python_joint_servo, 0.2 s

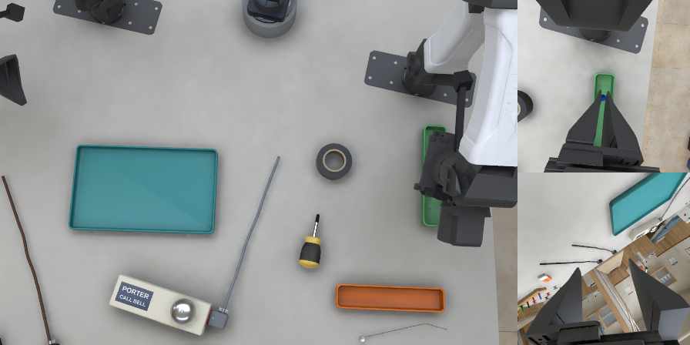R joints -40 -17 127 49 42 -31, 311 -363 926, 66 42 -62, -18 89 41, 75. L joints -11 -1 125 77 93 -8, 182 339 870, -35 -1 -94, -5 100 1, 9. Camera 505 105 1782, -20 -5 -98, -24 97 0
right.servo_j([-0.694, -0.290, 2.209, 0.856, 0.729, -0.539])
right.gripper.move(0.075)
left.servo_j([-0.189, -0.021, 2.175, 1.338, 1.628, -0.132])
left.gripper.move(0.009)

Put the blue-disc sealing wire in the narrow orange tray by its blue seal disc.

left.servo_j([-0.110, 0.031, 2.072, 1.363, 1.658, -0.232])
left.gripper.move(0.006)
